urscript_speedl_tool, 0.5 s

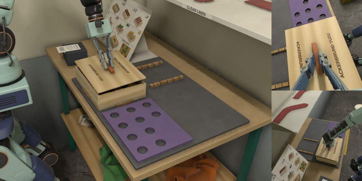R -121 570 1112, 24 90 -36, -88 4 -47, 15. Base. Camera 700, 0 54 84, 100 0 0

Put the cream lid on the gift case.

speedl(in_tool([-0.009, -0.002, 0.017, 0.00, 0.00, 0.00]), a=5)
rq_move(242)
set_base([0.000, 0.000, 0.000])
